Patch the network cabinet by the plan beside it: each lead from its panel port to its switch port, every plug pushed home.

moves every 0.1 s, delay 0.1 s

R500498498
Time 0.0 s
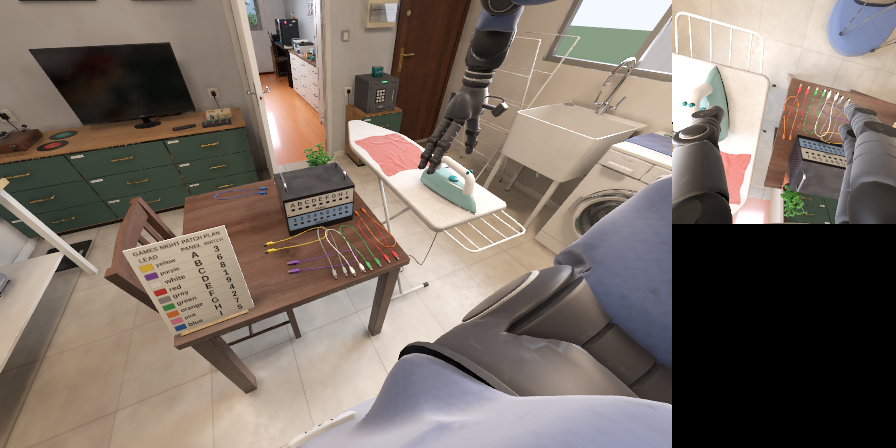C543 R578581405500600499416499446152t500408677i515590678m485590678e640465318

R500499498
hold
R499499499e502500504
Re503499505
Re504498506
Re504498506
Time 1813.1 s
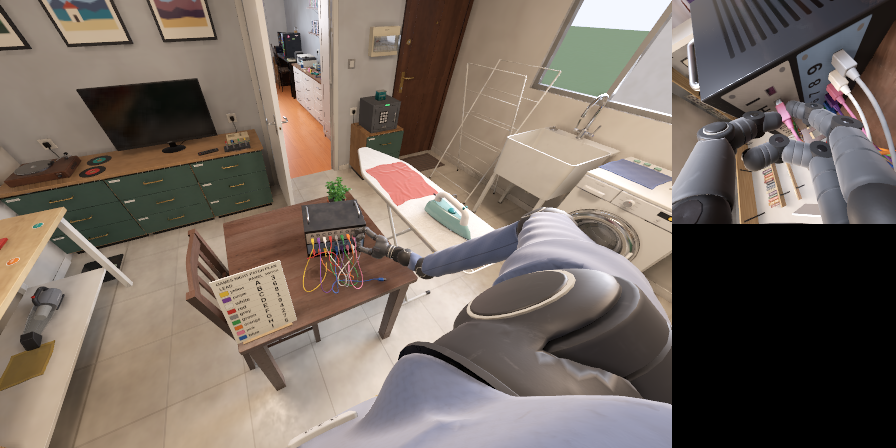C543 R519711449417511555480585452000t500487668i515511676m485475619e633608360

hold
hold
hold
Rt500485502i500510500
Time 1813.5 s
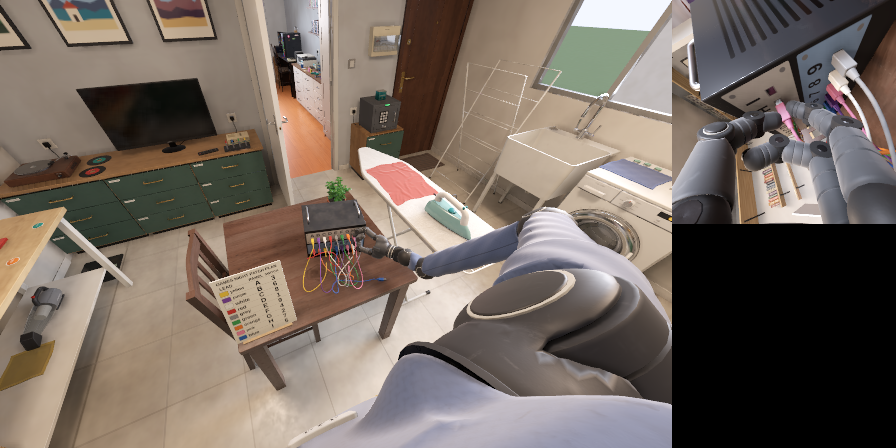C543 R519711449417511555480585452000t500487668i515511676m485475619e633608360

Rt500489499i500511501
R499498499i500512501
Rt500494499i500508503
Rt500499501i500501502
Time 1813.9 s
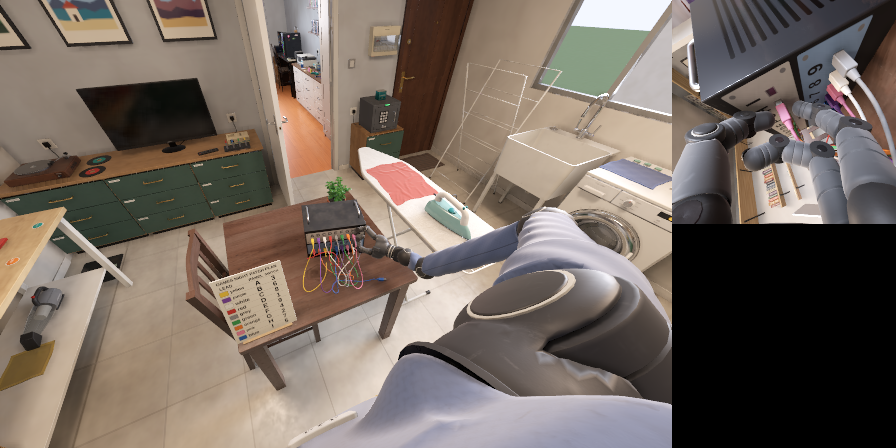C543 R519711449417511555480585452000t500476668i515522677m485475619e633608360

Rt500502501i500497501
hold
Ri500497500
hold
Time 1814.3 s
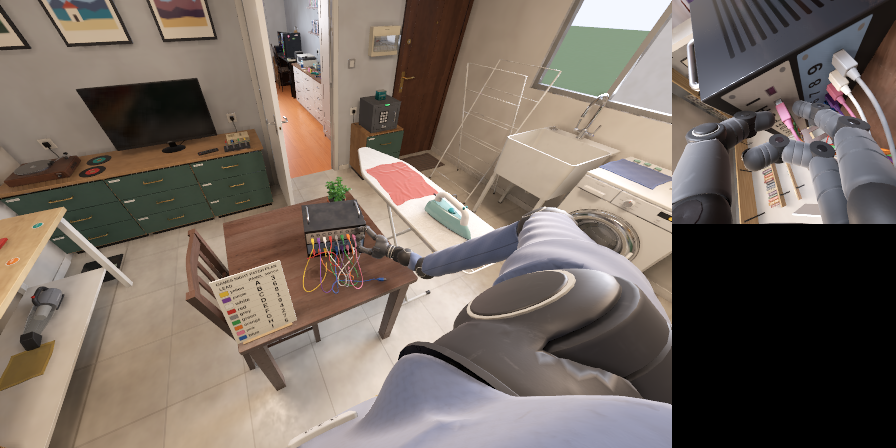C543 R519711449417511555480585452000t500478669i515519678m485475619e633608360

hold
R501498499
R502498499
R502498499
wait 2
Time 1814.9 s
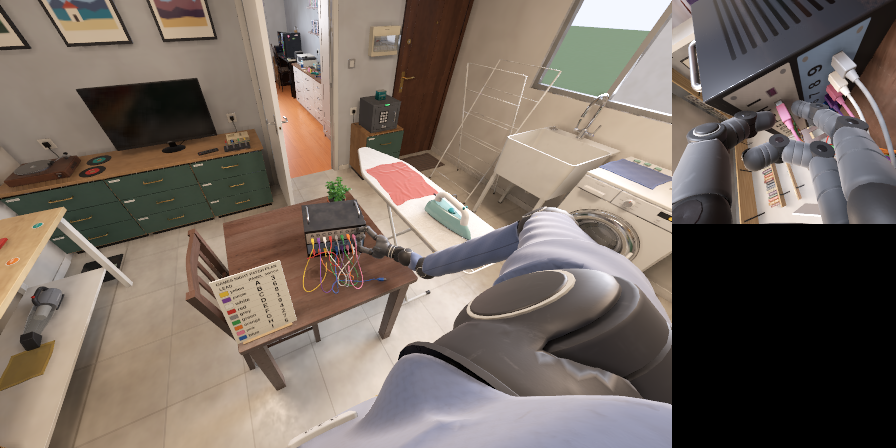C543 R520711449417511555480585452000t500478669i515519678m485475619e634608359

hold
R511497495498500501500
R522496492494501504500
R524496490480504512500
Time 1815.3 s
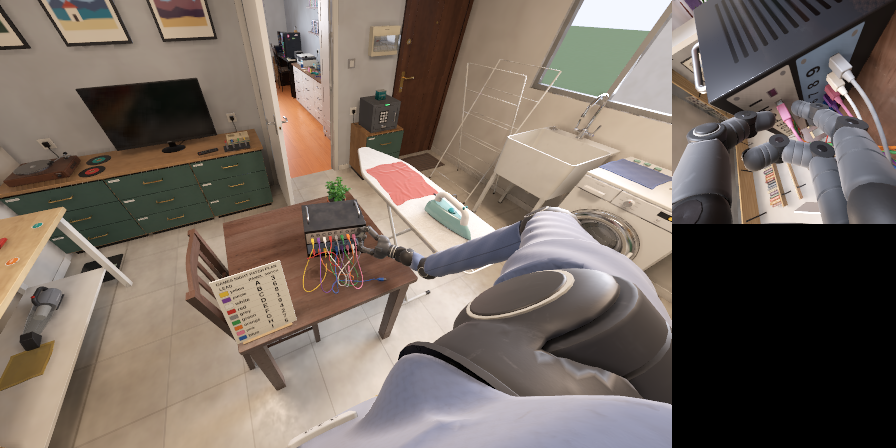C543 R525710447417511555478583449000t500478669i515519678m485475619e636606358

R516496491466507519500
R512496490459509523500
R510496489459510525500e510490494
R510496489459511525500
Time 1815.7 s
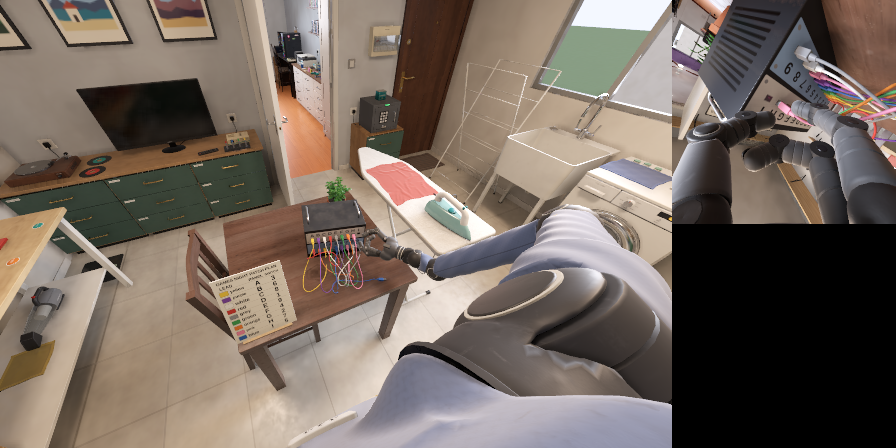C543 R531710444420516557450534420000t500478669i515519678m485475619e642601355

R508497488458511525500
R508497487459512526500
R507496486460513526500
R506496485460513526500
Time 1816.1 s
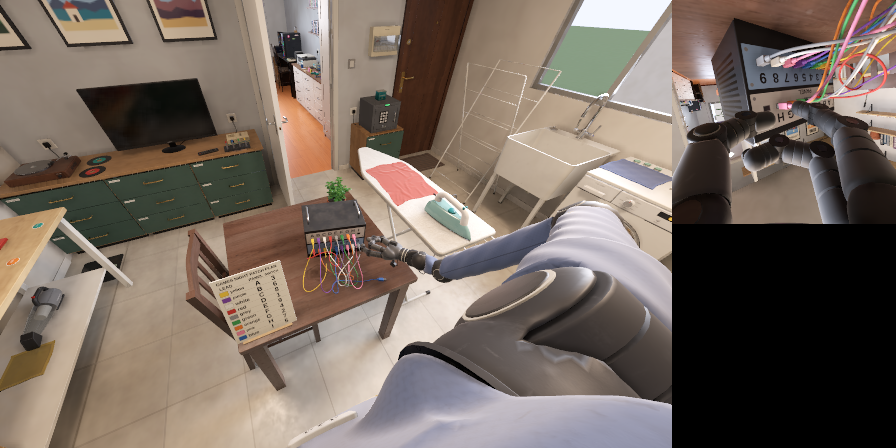C543 R534709439423523559437464431000t500478669i515519678m485475619e647596352

R506496486460514526500
R504498485460515526500e506491497
R501499486461516527500e504493498
R495501489462516527500e501499499
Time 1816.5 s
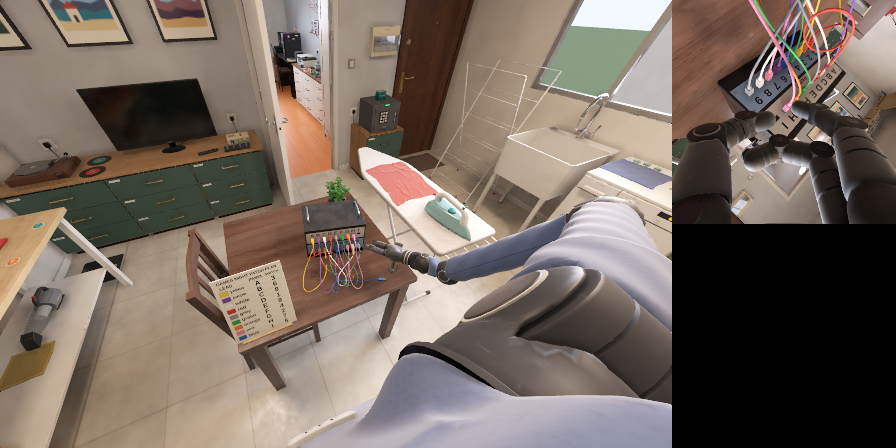C543 R536709434426529561451415482000t500478669i515519678m485475619e650591350

R490504492463517527500
R487504496463518527500
R487504498463519527500
R487504500463519527500
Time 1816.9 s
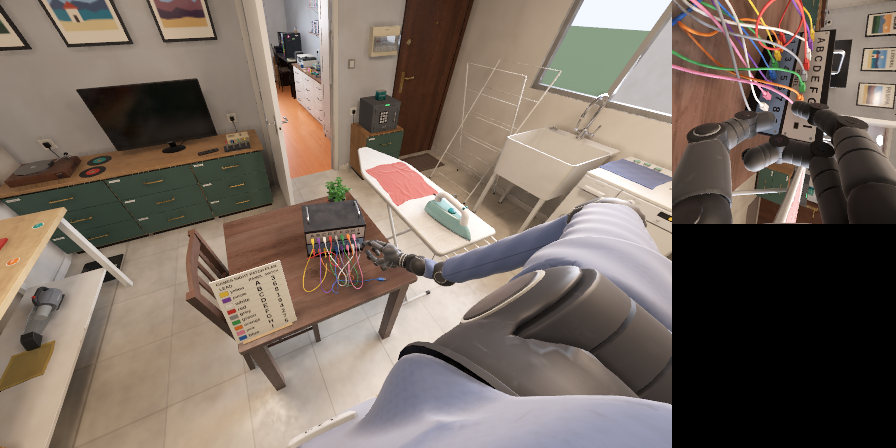C543 R532712432430534562491409541000t500478669i515519678m485475619e650593349

R487504500464520527500
R486503501465521527500
R487503501468520526500e495507503
R492501500480513516500
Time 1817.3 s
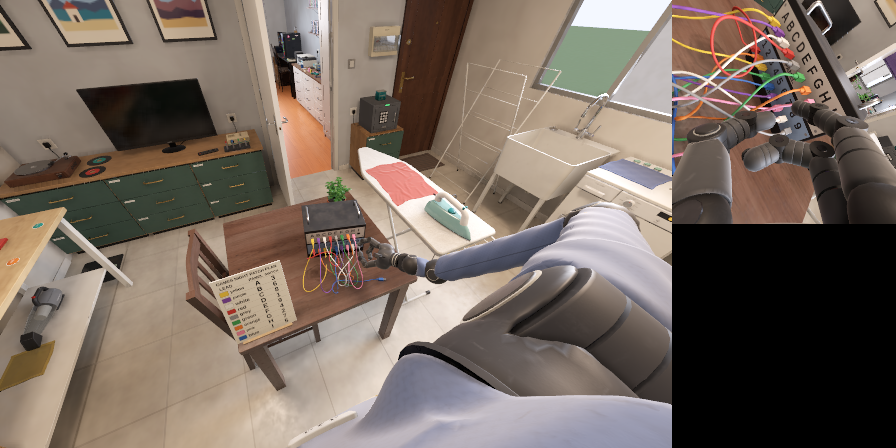C543 R526714433434540563539446575000t500478669i515519678m485475619e648596350

R497499499492505506500
hold
hold
hold
R499498499t500493501i500512500m500505511
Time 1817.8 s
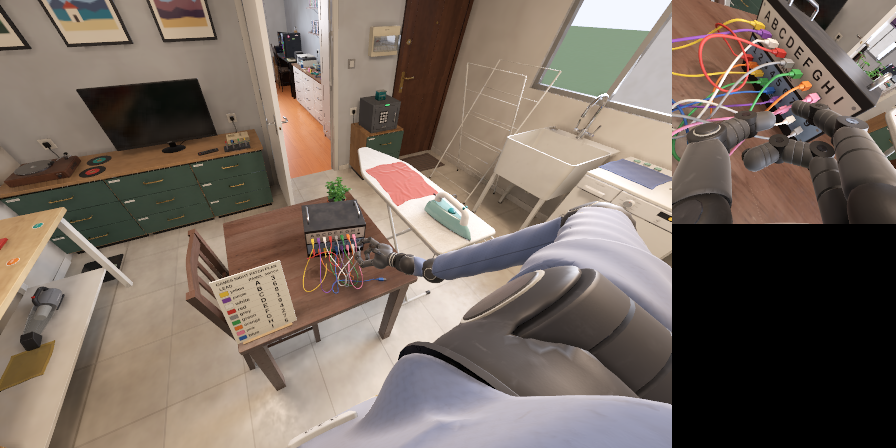C543 R526714433434541563545454577000t500478669i515519678m485475619e648596350

Rm500507513
Ri500512501m500507513
Ri500514500m500508512
Ri500514500m500509512
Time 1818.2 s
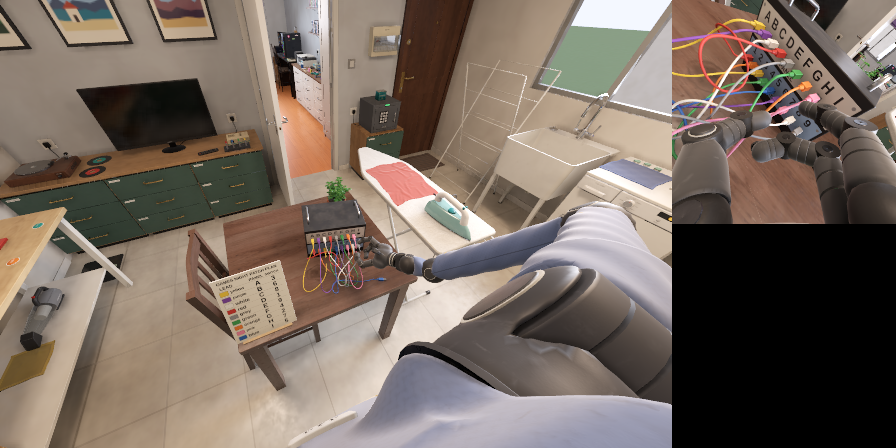C543 R526714433434541563545454577012t500471669i515531678m485481632e648596350

Ri500513500m500510512
Ri500509500m500511512
Rm500512511
Rt500500499m500512510
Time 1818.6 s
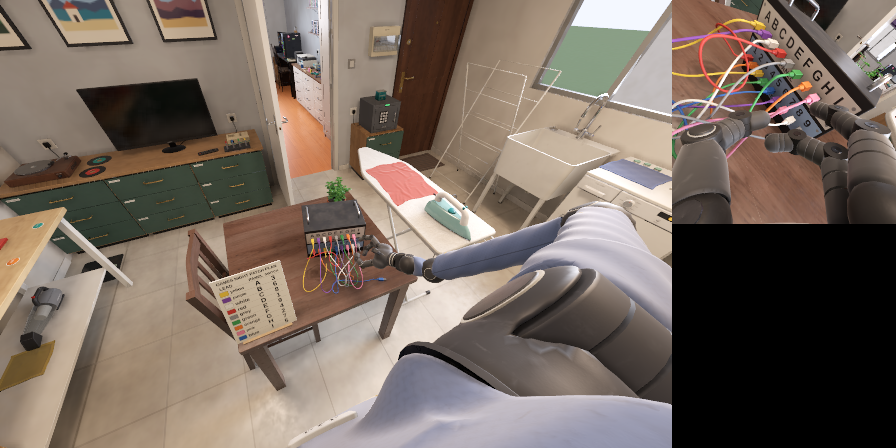C543 R526714433434541563545454577026t500471669i515545678m485493647e648596350

Rt500501499m500513510
Rt500501499m500514509
Rt500501499m500515509
Rt500490500m500493501
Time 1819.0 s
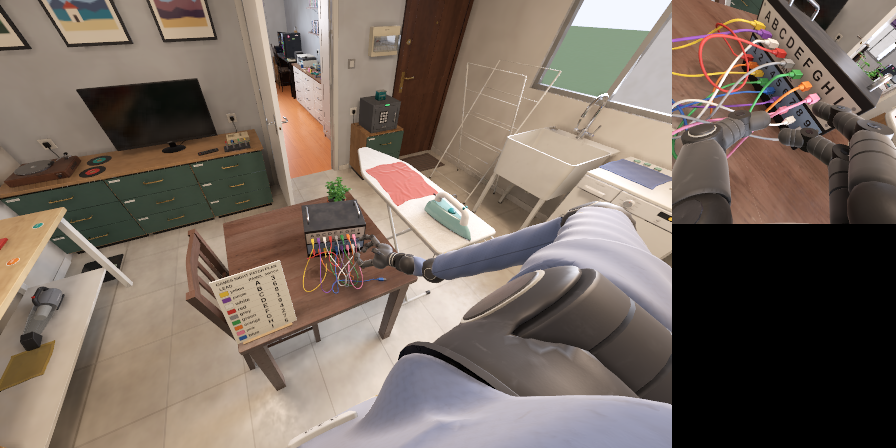C543 R526714433434541563545454577033t500471668i515546678m485508659e648596350

Rt500501499m500507506
Rt500501501m500516507
Rt500500504m500516507
Rt500494507m500517506
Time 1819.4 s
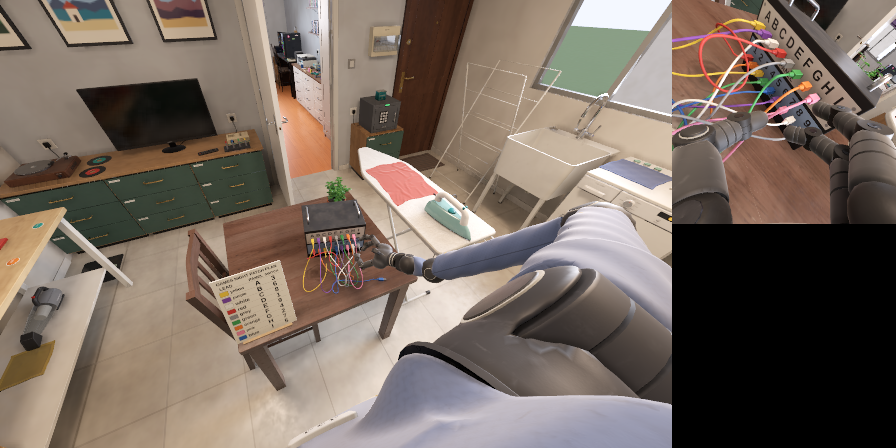C543 R526714433434541563545454577040t500470669i515546678m485519667e648596350

Rt500492506m500514505
Rt500493504m500513504
Rm500510504
Rm500508503
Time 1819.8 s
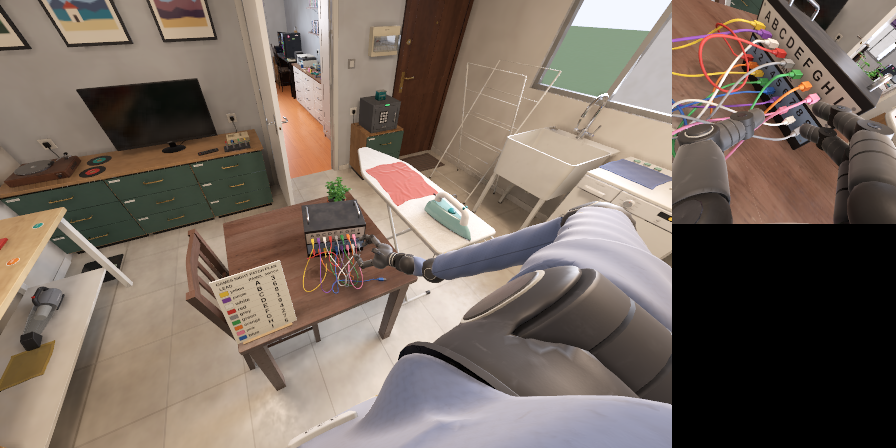C543 R526714433434541563545454577057t500461676i515546678m485536673e648596350

Rm500507503
Rm500507503
hold
hold
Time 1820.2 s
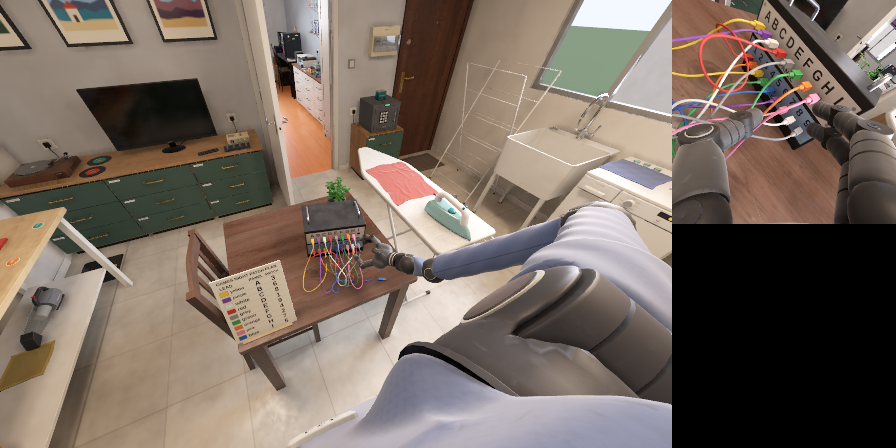C543 R526714433434541563545454577063t500460677i515546678m485546678e648596350

Rt500515501
hold
Rt500515500
Rt500512499
Rt500508499
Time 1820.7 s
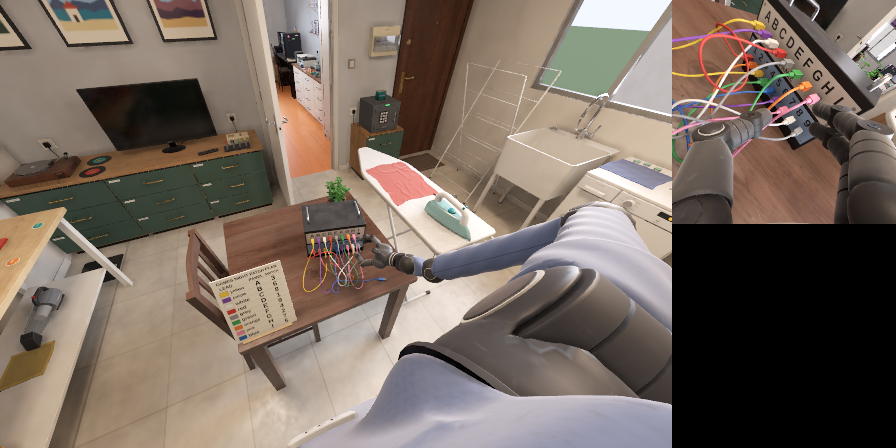C543 R526714433434541563545454577048t500475677i515546678m485546678e648596350

hold
hold
hold
hold
R489497502500501500500
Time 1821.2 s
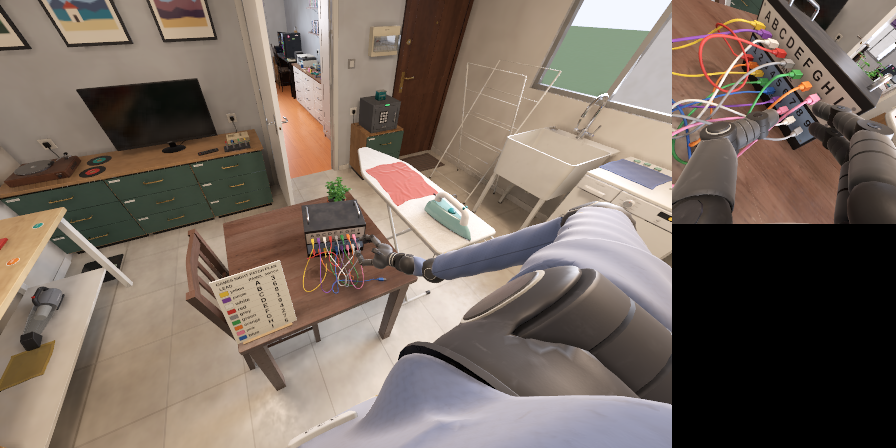C543 R526714433434541563545454577042t500482677i515546678m485546678e648596350

R480495504
R480499503500501500500
R487503500
R489505497
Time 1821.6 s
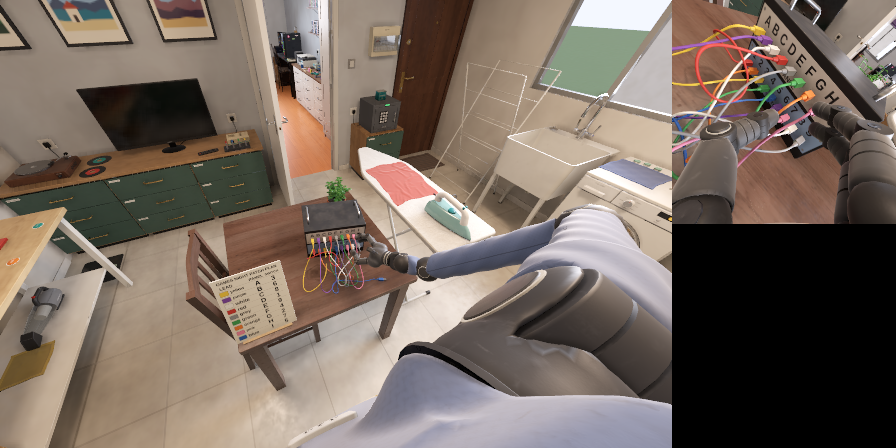C543 R519715434435541564546454576042t500482677i515546678m485546678e646600351

R491504497
R495502500
R497500503
R498498504
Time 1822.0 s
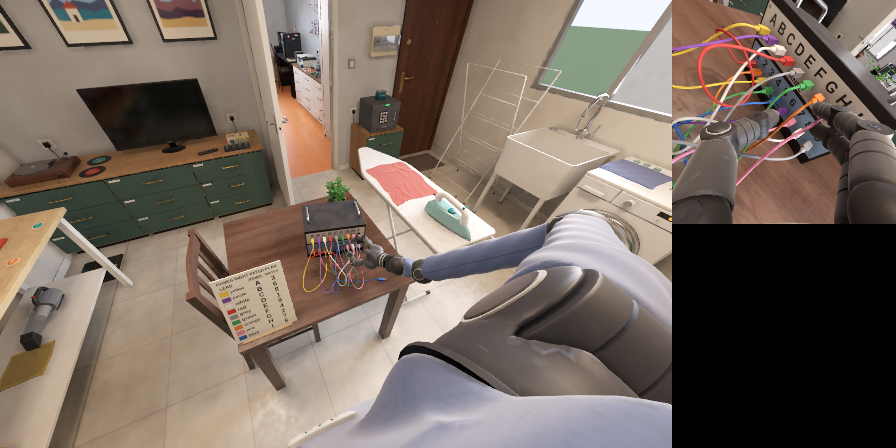C543 R516717434435541564546454576042t500482677i515546678m485546678e644603351

R498498503
R499498503
R500497503m500501500
R500497503m500504501
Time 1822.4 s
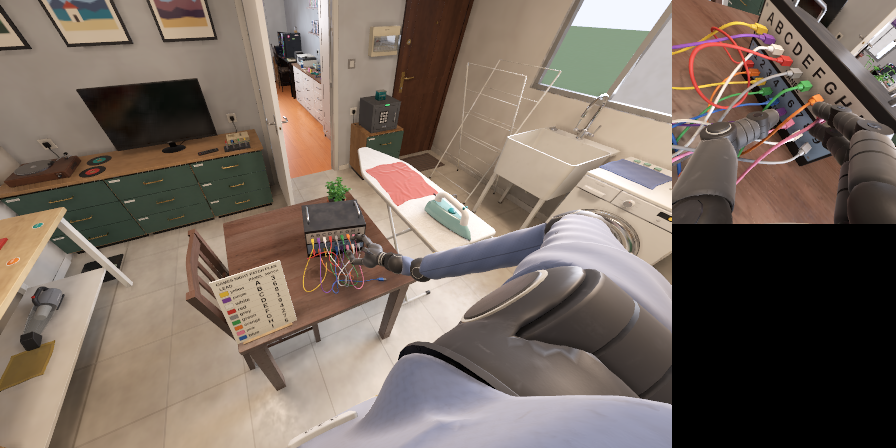C543 R516717436435541564546454576040t500482677i515546678m485544678e644603351

R499497504m500507501
R499497504i500502499m500511501
R499497505m500515501
R499498506i500504499m500518500
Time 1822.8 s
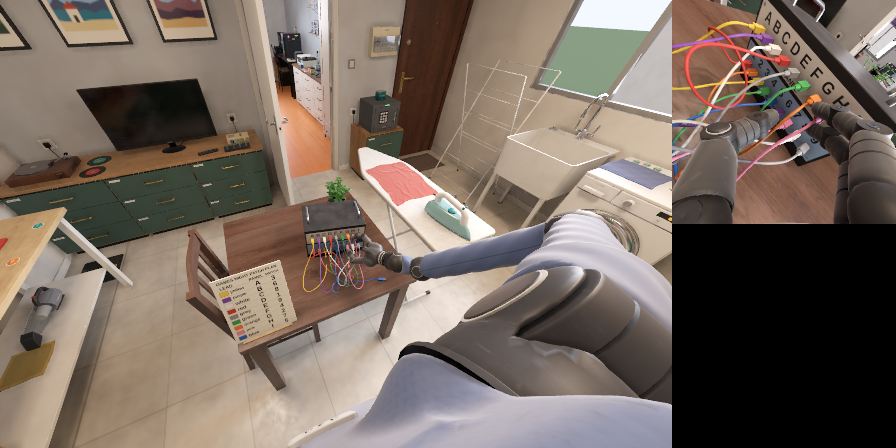C543 R516716437435541564546454576039t500482677i515546678m485541677e643603352

R499498506i500504500m500519500
R499498506i500503501
R500497507i500500501
R500496507i500498501
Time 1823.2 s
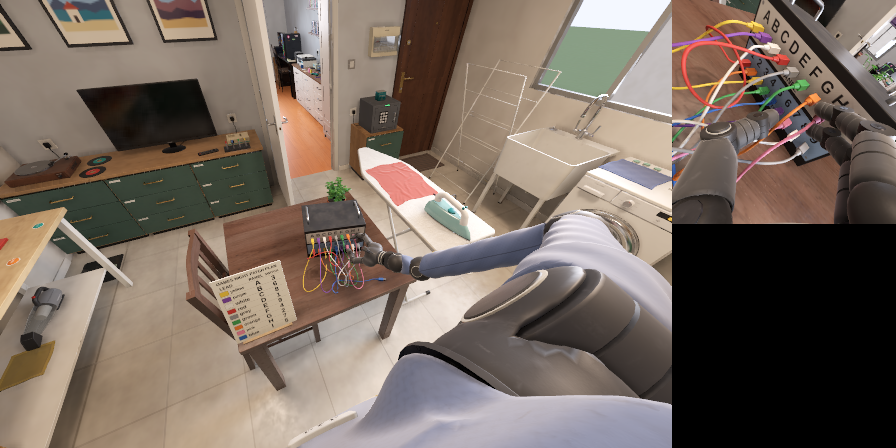C543 R516717438436541565547454576041t500482677i515550678m485541676e643604352

R499495507i500497500m500519501
R497495506i500497500m500519501
R496496506500499500500i500495500
R496497505i500495500m500519501
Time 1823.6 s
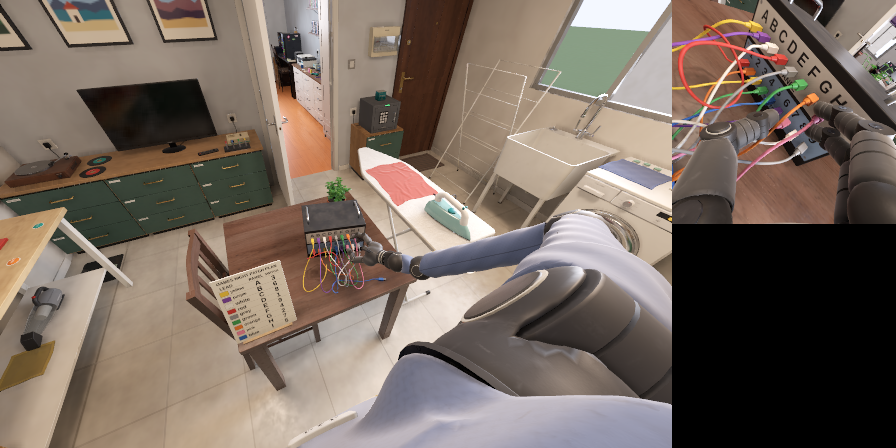C543 R516716438436541565547454576039t500482677i515548678m485539675e643604352

R496498505i500495499
R497499505
R498499505m500518501
R499498505i500498500
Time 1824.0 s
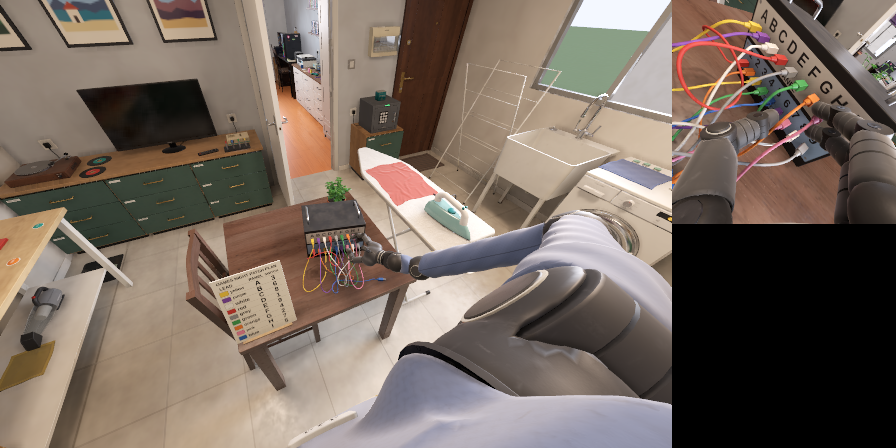C543 R516717438436541565547454575037t500482677i515545678m485539674e643604352

hold
hold
R498497504
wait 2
R499497497
R501496490
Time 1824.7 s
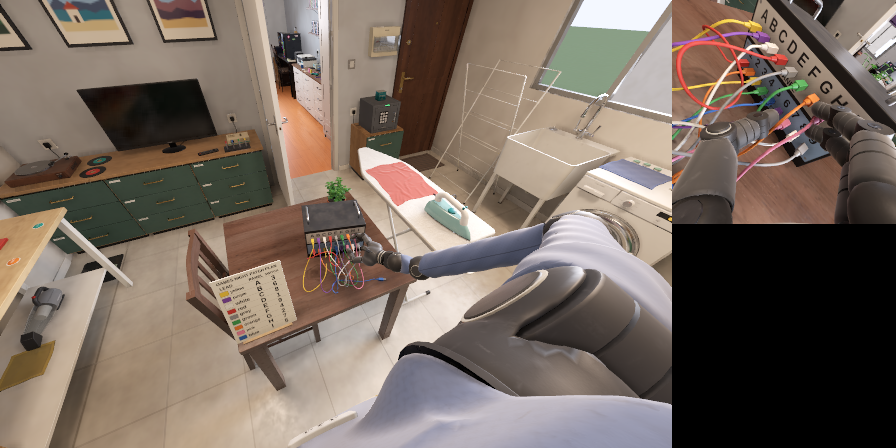C543 R516716438436541565547454575038t500482677i515545678m485539674e643604352

R509491490i500502500m500502503
R517486493m500493503
R521491492i500502500m500492503
R521498490m500499502
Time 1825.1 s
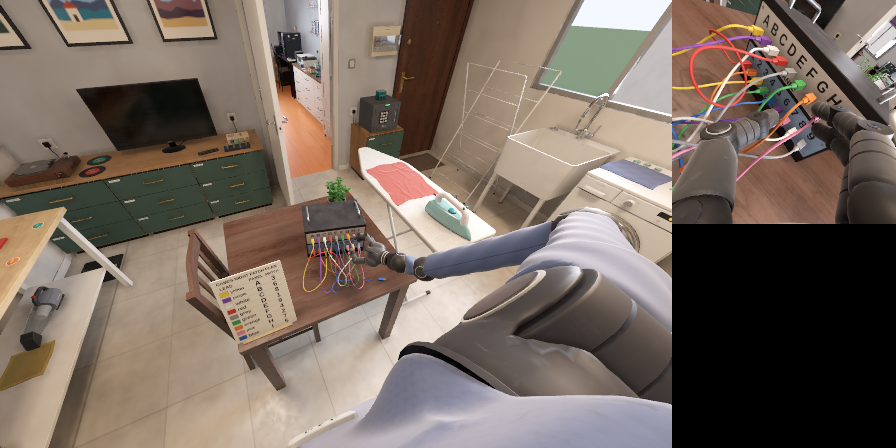C543 R521713435436541564546454576041t500482677i515546678m485545677e648598350

R514501492m500502500
R506500497
hold
Rm500501500
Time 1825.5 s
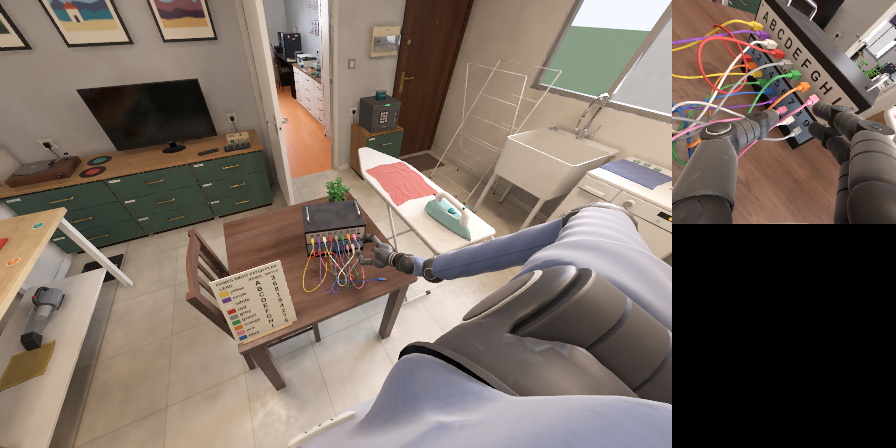C543 R526714433435541564546454576041t500482677i515546678m485546678e648596349

R500498498
hold
hold
hold
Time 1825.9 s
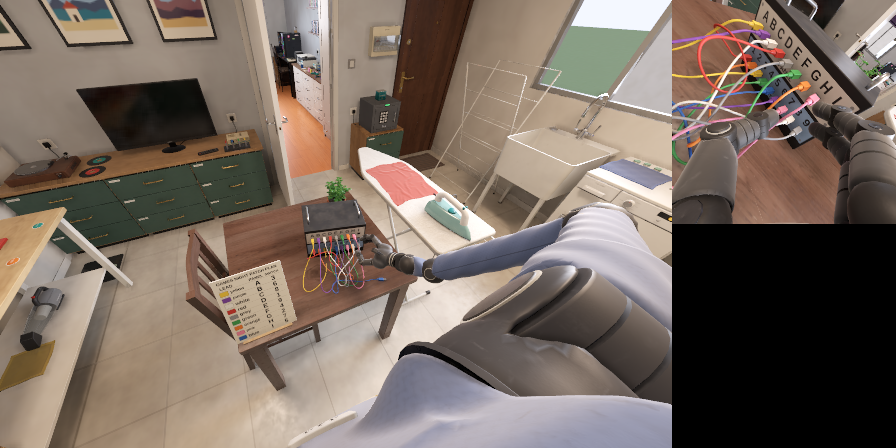C543 R526714433435541564546454576042t500482677i515546678m485546678e649596349

R491497502
R483496505
R482499503500499500500
R487503500
